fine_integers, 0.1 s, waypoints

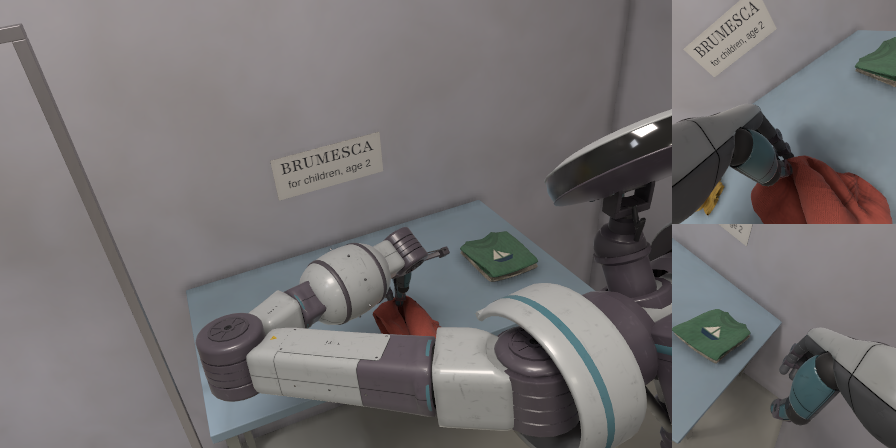R 590 -513 208, 1 -1 -100, 100 0 1, 46, tips 21 25 153, 30 91 155, 6 91 154. L 653 117 117, -1 1 -100, -100 10 1, 0, tips 21 -47 153, 32 -65 155, 6 -63 154. Base. Camera -309 608 1030, 80 -29 -53, -42 -90 -13
58982,-51255,20836,22148,22119,-41,4625,2137,2470,15326,2987,9131,15452,581,9140,15449,65328,11738,11675,21100,-23221,-196,0,2073,-4736,15334,3182,-6451,15524,587,-6326,15356,0,0,0

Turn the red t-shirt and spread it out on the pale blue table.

58962,-51214,20786,22071,22250,-29,4665,2127,2483,15326,2989,9135,15450,585,9131,15444,67715,11584,10189,21125,-23233,-156,0,2519,-8091,13874,2808,-4110,14420,652,-5509,14861,-7,-29,0
